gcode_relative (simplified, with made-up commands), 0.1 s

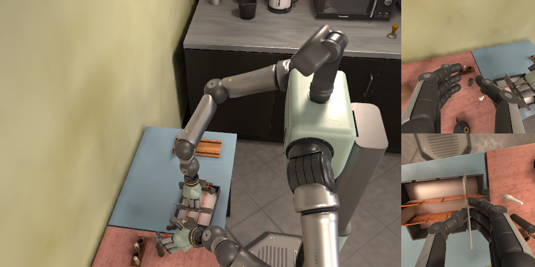R 455 68 927, -7 14 -99, 10 99 14, 0, tips 0 -7 144, 23 7 147, 0 7 146, -23 7 146. L 503 301 1111, 77 -27 -58, -33 -94 -1, 26, tips 0 23 145, 23 -21 146, 0 -21 146, -23 -21 146. Base. Camera 233 844 2208, 15 -68 -72, -98 -17 -5

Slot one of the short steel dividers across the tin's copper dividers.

T1 G91 G1 X-0.7 Y-1.7 Z-5.2 A0.2 B-0.1 C0.0 S0.0
T2 G91 G1 X0.0 Y0.0 Z0.0 A0.0 B0.0 C0.0 S26.8
